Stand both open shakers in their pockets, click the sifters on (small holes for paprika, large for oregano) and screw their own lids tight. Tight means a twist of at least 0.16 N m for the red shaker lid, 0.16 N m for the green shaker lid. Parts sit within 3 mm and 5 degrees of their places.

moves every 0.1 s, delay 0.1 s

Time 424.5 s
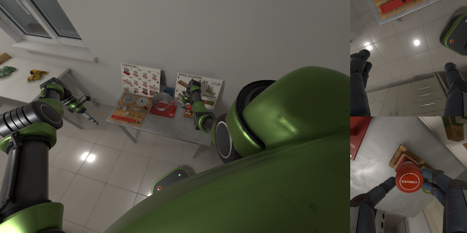C560 R529717401518598502588483545040t500471645i512529647m488529646e538641323 L358667345498600502578503437126t500575645i512426647m488426647e393579288

hold
hold
R499501499
R500503499
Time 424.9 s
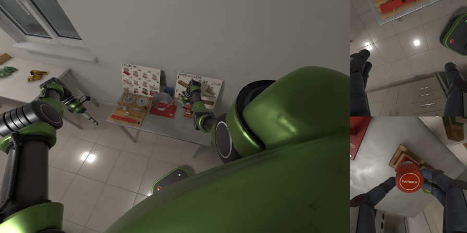C560 R528717401518598502588483545040t500471645i512529647m488529646e538641323 L358667345497600503578504437126t500575645i512426647m488426647e392579288

R501503499
R503502498
R503500498500500501500
R503500498500500503500
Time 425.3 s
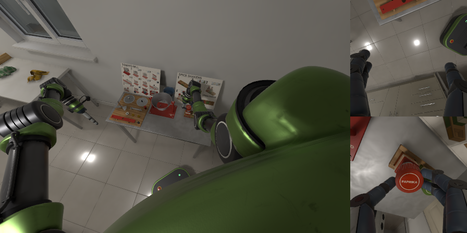C560 R529719401518598502588483545040t500471645i512529647m488529646e538641323 L358667345498600503578503437126t500575645i512426647m488426647e393579288

R503500499499500506500
R503500499499500508500
R503502499500500508500
R502503499500500507500
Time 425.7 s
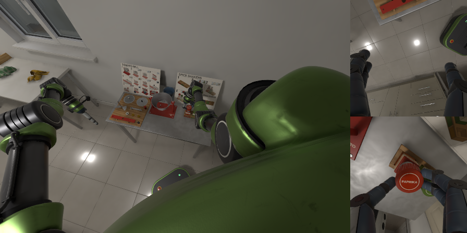C560 R530719401512599501589489545040t500471645i512529647m488529646e540640324 L358667345498600503578504437126t500575645i512426647m488426647e393579288

R501504499
R500504499
R500505499500500501500
R500506498
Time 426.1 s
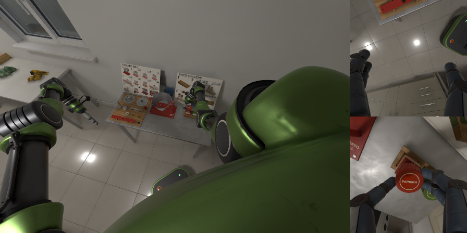C560 R530721402506600501589494545040t500471645i512529647m488529646e541639325 L358667345497600503578504437126t500575645i512426647m488426647e392579288

R500505498
R500505498
hold
hold
